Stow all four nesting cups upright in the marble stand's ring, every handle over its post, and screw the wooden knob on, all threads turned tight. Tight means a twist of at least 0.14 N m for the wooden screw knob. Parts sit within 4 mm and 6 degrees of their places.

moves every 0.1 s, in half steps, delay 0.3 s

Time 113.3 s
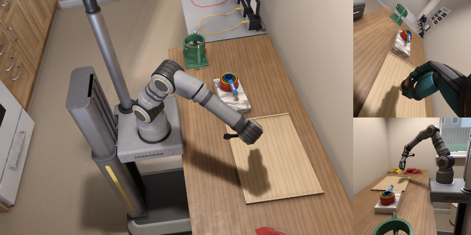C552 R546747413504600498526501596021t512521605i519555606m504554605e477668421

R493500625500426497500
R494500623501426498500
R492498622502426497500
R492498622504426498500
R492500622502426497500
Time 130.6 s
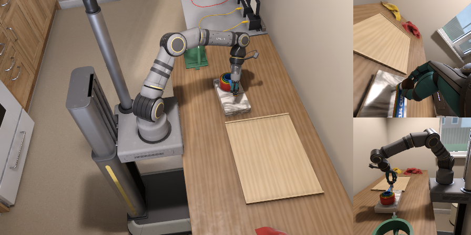C552 R542755486500600499472499404025t513519604i518558605m503556605e477685484

R500498497500358500500t500499500i500501500m501502500
R501498498500356500500
R500500500502356501500
R498500499502364501500
R498500499503388500500
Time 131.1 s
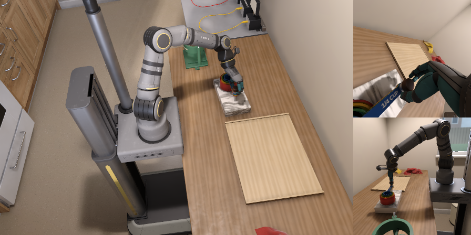C552 R542755485500600499555500417039t512514604i518565605m503565605e464671474

R500498497501412498500
R501498498503428500500
R501500498502434501500
R502500497500440500500
R504498498501446498500
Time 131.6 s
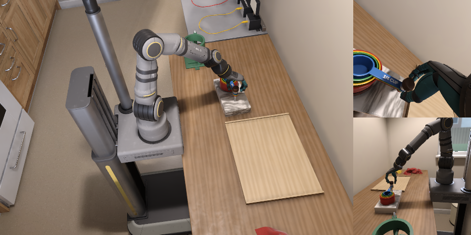C552 R542755485500600500600500496039t512513604i518565605m504565605e460661455

R502498497501450498500
R502498497500452500500
R501498498500452500500
R502498501500450500500e521504478
R502498501500430500500
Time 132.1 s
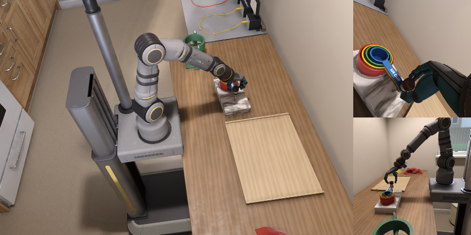C552 R542755485499600500592501540039t512513604i518565605m504565605e462661447

R503498500502404501500
R503496500503380500500
R503496500503366500500
R502498497503360500500
R501502496502356501500
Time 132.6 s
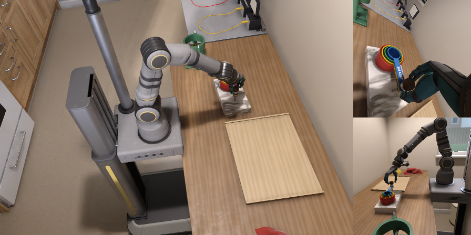C552 R542755485499600498563502578039t512513604i518565605m504565605e468662443

R501502496499356502500
R501502496497356500500
R501502496497362500500
R501504496497370500500
R501502496497392500500
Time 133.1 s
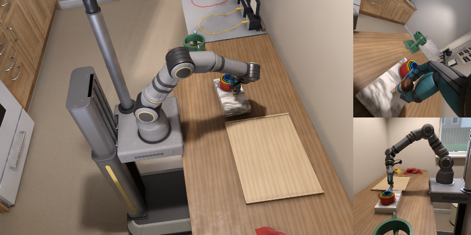C552 R542754486501600501453500588039t512514604i518565605m504565605e492675440

R500502497497420500500
R501502496497450500500
hold
hold
R500500500498498499500
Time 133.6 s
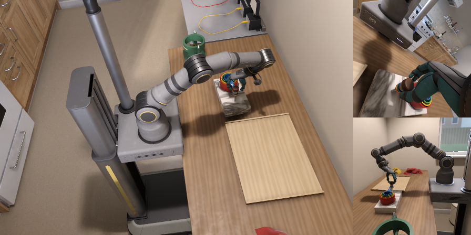C552 R542755485500600501403500524039t512514604i518565605m504565605e502686447

hold
hold
R501498498t500506500i500495500m500495500
R501496498
R500498500i500495500m500495500
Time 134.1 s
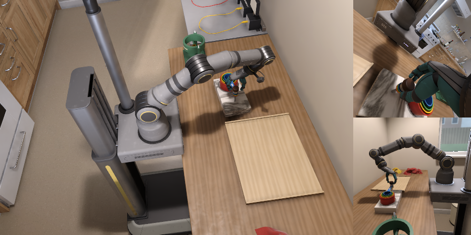C552 R542755486500600500402500518039t512514604i518565605m504565605e502687448

R500500500t500505500i500495500m500495500
Rt500504500i500495500m500495500
Rt500504500i500494500m500495500
Rt500499500i500500499m500495500
Rt500504499i500496499m500499499
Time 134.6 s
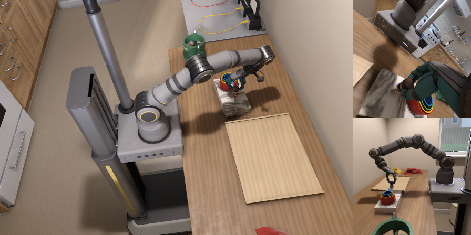C552 R542755486500600500402500518027t513519605i518559605m504559605e502687448

Rt501512497i500492498m500498499
Rt502517495i499489497m500496498
Rt501513497i499491498
R500500497500504500500i499490498
R500500497500520500500t501513497
R501500498500542500500i500490497
R501500498500572500500t502514496i500490497
R501500498500598500500t503515496i500489497m500495498
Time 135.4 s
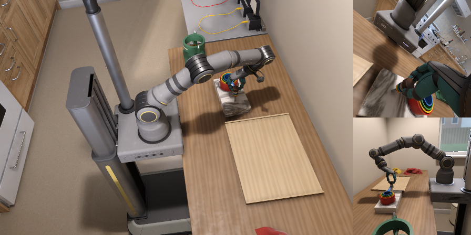C552 R542755486500600500402500521022t512522604i517557606m504556605e502687448

R501500498501622498500t503517495i499488497
R501500498503634500500t504518495m500494498
R501500498502640501500i499488496m500495498
R501500498502642501500
R501500498500642500500
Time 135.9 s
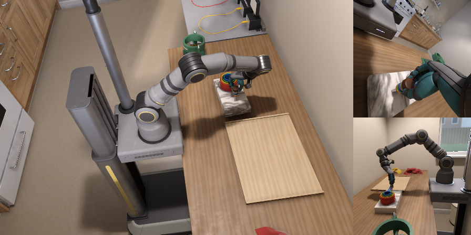C552 R542755486501600500443501582021t512522604i518557606m503555605e493676440

R500500497500640500500
R500500497500628500500
R500500497500616500500
R500502497500600500500
R498500499498578499500
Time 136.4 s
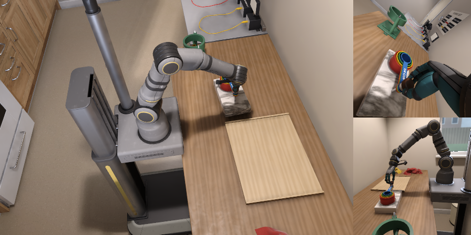C552 R542755485500600500536500593021t512522604i518556605m503555604e476665440

R500500500498560499500
R500500500500550500500
R500502500500546500500e482498529
R500502500500546500500
R500502500500548500500
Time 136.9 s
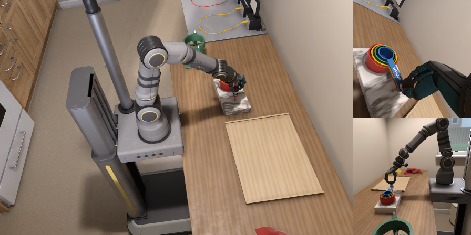C552 R542755485499600499586501551021t513523604i518558605m503555605e464661444

R500502500500558500500
R502502501498566499500
R503500500497574498500
R503500500497584498500
R503500500497606500500
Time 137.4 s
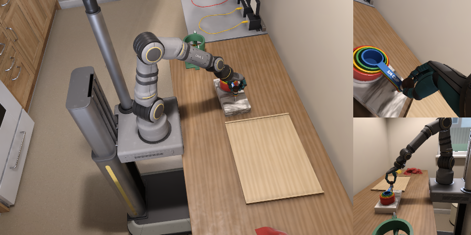C552 R542755485499600501599501516021t512523604i518558605m503556605e461661450

R503500500497626500500
R503502500497638500500
R503502500498642499500
R501502498500644500500
R501502498499640502500
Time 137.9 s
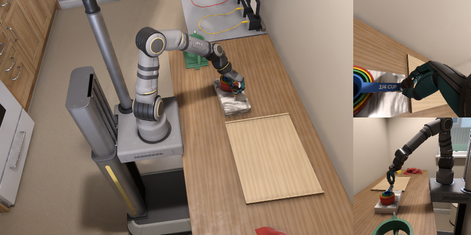C552 R542755485500600500582500443021t512522604i518557605m503555604e461664463

R501502498500630503500
R501502498500612503500
R501502498500584503500
R501502498500556503500
R501502498500528503500
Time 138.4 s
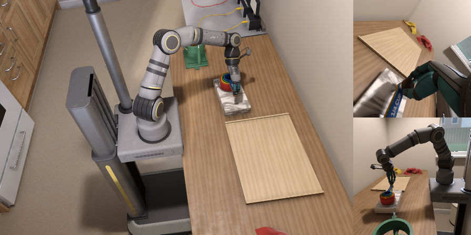C552 R542755486501600500491500400021t511522604i518556605m503555604e473679481

hold
hold
R501502498499496502500t504516495i499490497m501497499
R501502498499490502500t502507499i499496499m500499500
R501502498499478502500t500499500i500501500m500501500
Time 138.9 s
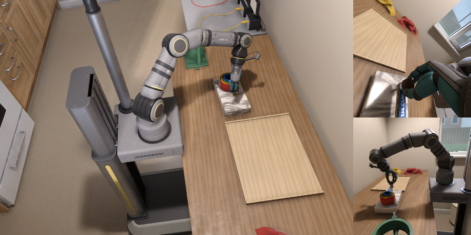C552 R542755486501600500460500408021t511522604i518556605m503555604e480685482

R501502498502464501500t500499500
R501500498502438501500t500499500i500502500m500502500
R500500500502412501500t500498500i500502500m500502500
R498498499500386500500t500496500i500504500m500505500
R500498497500370500500t501494500i500505500m500507500
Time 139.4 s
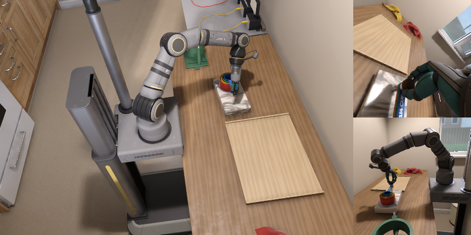C552 R542755485500600500479500402025t511519605i518558605m503557605e477683482

R500498497498360499500
R501498498500356500500t501498500i500503500
R500500500500354500500
R498500499500360500500
R498500499501380498500
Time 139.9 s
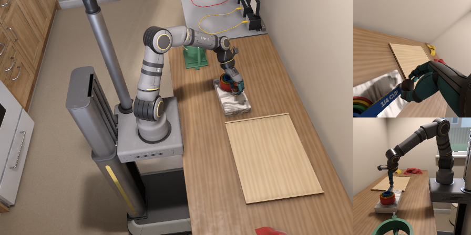C552 R542755485500600500569500427037t512514605i518564605m503564605e463668470

R498498499501404498500
R501498498500422500500
R501498498500430500500
R502498497502438501500
R504498498501444498500
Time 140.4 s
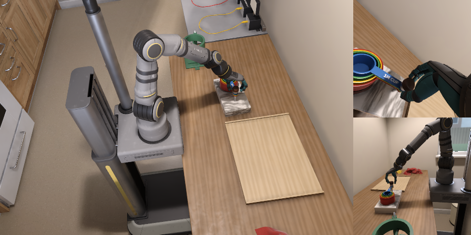C552 R542755486500600500600500501038t512514605i518564605m503564605e460661454

R502498497500450500500
R501500498500450500500e520502468
R501498498500450500500
R503498500500446500500
R503496500503424500500
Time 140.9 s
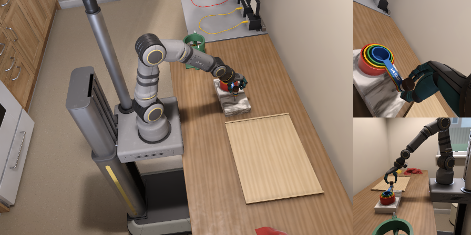C552 R542755485499600499590501544038t512514605i518564605m503564605e462661447

R502498501503402500500
R504496501503380500500
R503498500503368500500e593540465
R501500498502360501500
R501500496500356500500
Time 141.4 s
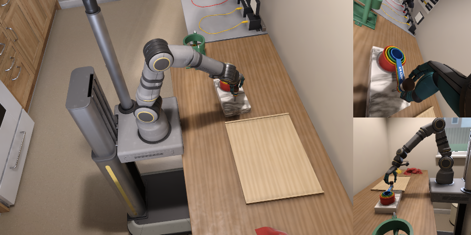C552 R542755485500600499553501585038t512514605i518564605m503564605e469662441

R501502496499354502500
R501502496497356500500
R501504496497362500500
R501504496497372500500
R501502496497394500500
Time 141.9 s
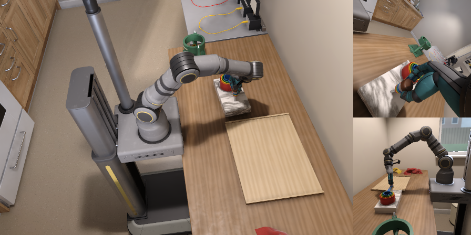C552 R542754486501600501451500587038t512514605i518564605m503564605e490673436

R501502496497422500500
R500502497497452500500
hold
hold
hold
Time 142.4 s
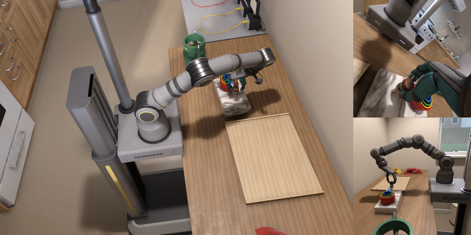C552 R542755485500600501403500523038t512514605i518564605m503564605e503687444

R500498497t500505500i500497500m500497500
Rt500506500i500495500m500496500
Rt500506500m500496500
Rt500505500i500495500m500496500
Rt500505500i500496500m500496500
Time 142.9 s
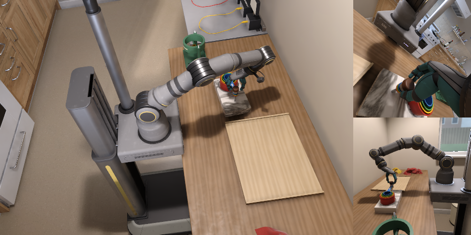C552 R542755485500600500402500517032t512517605i518562605m503562605e504688445

Rt500500499i500495500m500496500
Ri499500500m500496500
Rt500499500i500501500m500496501
Rt501507499i500496499m501500500
Rt502517496i500489497m501497498
Rm500496497
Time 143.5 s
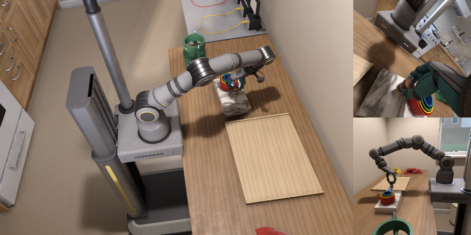C552 R542755485500600500402500518025t512519604i518558605m503556606e503688445

R500500497500502500500t501517495i499489497m500494498
R498500499500518500500t502518494i499488496m500494498
R498500499500540500500t502519494i499487496
R500500500500570500500
R501500498500594500500t502520494
R501500498500614500500t503522493i499486496m500494498
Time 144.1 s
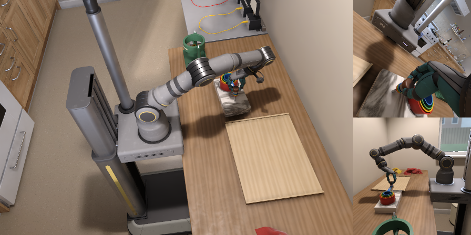C552 R542755485500600500403500523021t512522604i518556605m503556605e503688445

R501500498500626500500
R500500500500632500500t503522492i499485495
R500500500500634500500t503525491i499483494m501492497
R501500498500634500500t504526490
R501500498501634498500
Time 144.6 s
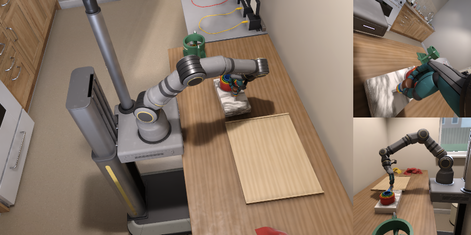C552 R542755485500600499457501590021t512523604i518556605m503556605e491674436

R501502498500634500500
R502502497500630500500
R502502497500604500500
R502502497498576499500
R502502497498556499500
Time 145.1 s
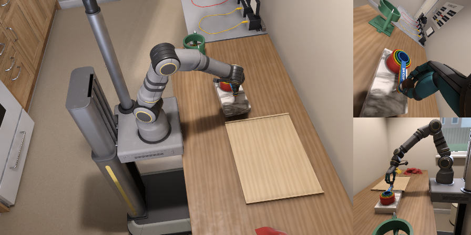C552 R542755486499600500547501589020t512523604i519556605m504556605e474664438

R502502497498550499500
R501502498500548500500e479496529
R501502498500546500500
R501502498499546502500
R501502498497548500500
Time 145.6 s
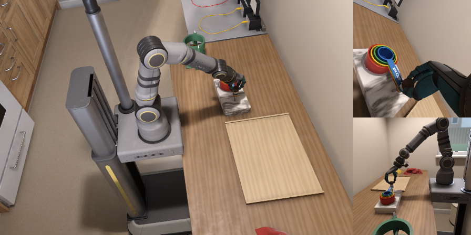C552 R542755485500600500587500550020t513523604i520556605m504556605e464661444

R502502497497548500500
R502502497497550498500t506524491i497482494
R502502497496554499500
R504502498496578499500e502512553
R505502496497606500500
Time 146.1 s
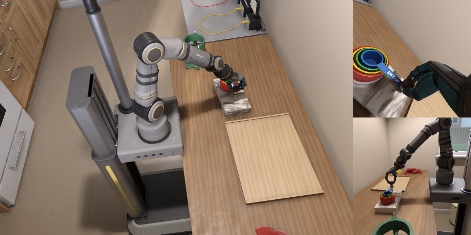C552 R542755486499600502599501512020t512524604i519557605m504557605e461661450

R504502498497626500500
R504502498496630499500t502525490m500493498
R501502498494618501500
R501502498496600502500
R501502498497578500500
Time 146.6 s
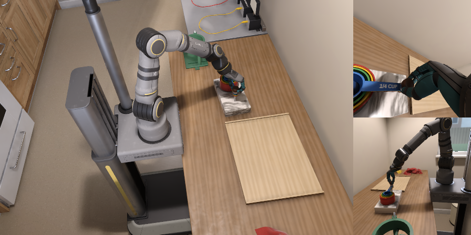C552 R542755485500600502584501446020t516523604i517556605m503555604e462663460

R501502496497562500500
R501502496497552500500
R500502497499548502500
R498502496499546502500
R498502496498546503500
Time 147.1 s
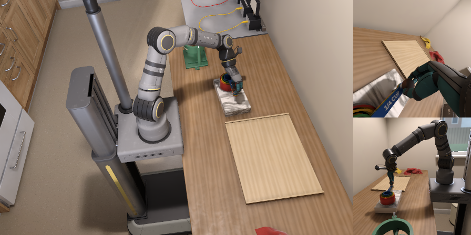C552 R542755486501600501533501406020t511523604i517556605m503556605e469672474

R498502496498548503500
R498502496498548503500
R497502498499548502500
R497502498499548502500t511526490i499484494
R496502499499548502500
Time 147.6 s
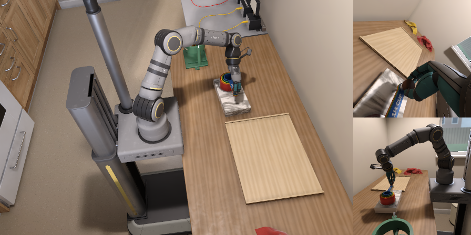C552 R543755486501600501497501400020t508523604i518555605m503556605e474678479

R496502499499546502500t513527490
R498502499499532502500
Rt515526490
hold
Rt517526490
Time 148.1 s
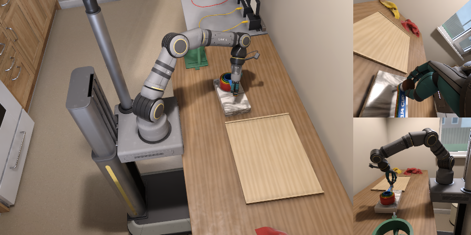C552 R543755485501600501461501408019t505523603i519554605m503556605e481684481

hold
Rt514521494i498488496m500495498
Rt505507499i499496499m500498500
Rt500499500i500501500m500501500
Rt500499500i500501500m500501500
Rt500498500i500502500m500502500
Rt500498500i500502500m500503500
Rt502494500i499505500m500506500
R500498497t504489501i499512500m500510500
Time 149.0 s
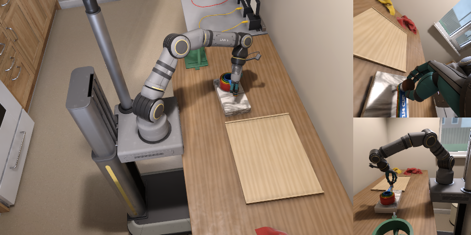C552 R542755485501600501459501409023t505521603i520556605m503557605e482685481

Rt506486501i498516500m500514500
Rt505487501i499513500m501512500
Rt504492500
Ri499503500
hold
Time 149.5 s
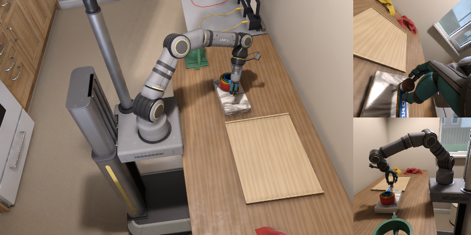C552 R542755485500600500459500409044t508511604i519568605m503568605e482685481

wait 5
R501498498
R501492498500494500500
R501482498500488500500
R500468497500478500500
R498456496500468500500
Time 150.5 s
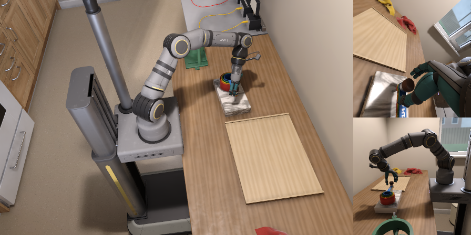C552 R542755485500600500460500408059t512504604i517576605m504575605e481685481

R493448495500454500500
R490446493500440500500
R484448491500430500500
R481452489500424500500
R479460488500428500500
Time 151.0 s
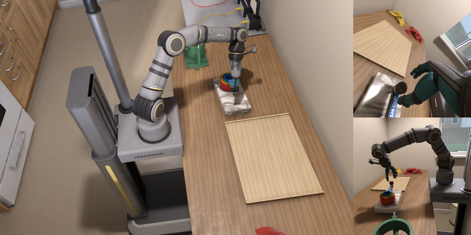C552 R541746485500600500487500401059t512504604i517576605m504575605e475677477

R481468489500438500500
R487478491500454500500
R492486494500468500500
R495492497500482500500
hold
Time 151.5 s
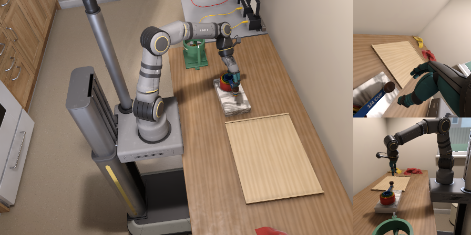C552 R538738483500600501534501406059t512504604i517576605m504575605e464667467

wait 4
R502500497
R503500495
hold
hold
hold
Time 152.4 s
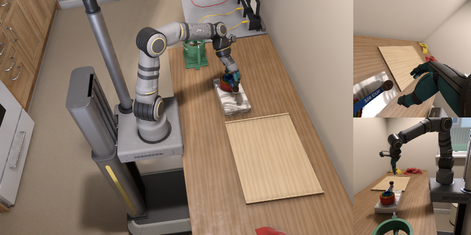C552 R537736483500600501544501410059t512504604i517576605m504575605e462664462

hold
hold
hold
hold
hold
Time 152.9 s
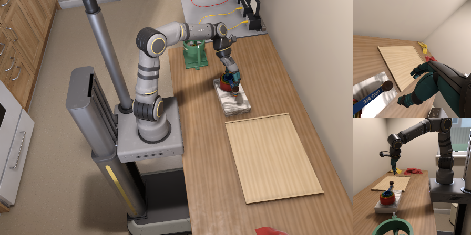C552 R537736482500600501544501410059t512504604i517576605m504575605e462664462

hold
hold
hold
hold
hold
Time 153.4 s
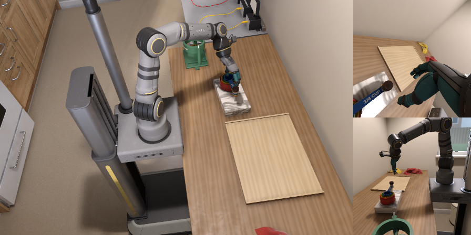C552 R537736482500600501544501410059t512504604i517576605m504575605e462664462

done
